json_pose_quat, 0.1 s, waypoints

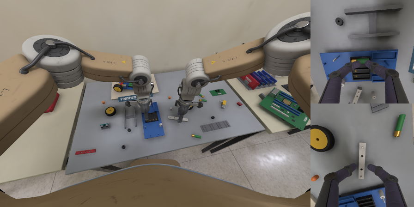R 383 -137 841, -1 0 -100, -99 16 1, 26, tips 0 -22 146, 0 21 146. L 386 51 850, 0 0 -100, 98 17 0, 11, tips 0 15 144, 0 -12 144. Base. Head 0 54. Camera 94 -1 1373, 58 0 -82, 0 -100 0
{"right": {"position": [0.383, -0.137, 0.841], "rotation": [0.001, 0.647, -0.763, -0.003], "gripper": 0.026, "thumb": [0.000, -0.022, 0.146], "index": [0.000, 0.021, 0.146]}, "left": {"position": [0.386, 0.051, 0.850], "rotation": [0.002, -0.643, -0.766, -0.001], "gripper": 0.011, "thumb": [0.000, 0.015, 0.144], "index": [0.000, -0.012, 0.144]}, "base": [0.000, 0.000, 0.000], "head": [-0.001, 0.948]}

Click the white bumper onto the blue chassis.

{"right": {"position": [0.383, -0.137, 0.842], "thumb": [0.000, -0.021, 0.146]}, "left": {"gripper": 0.022, "thumb": [0.000, 0.023, 0.146], "index": [0.000, -0.022, 0.147]}, "head": [0.001, 0.948]}
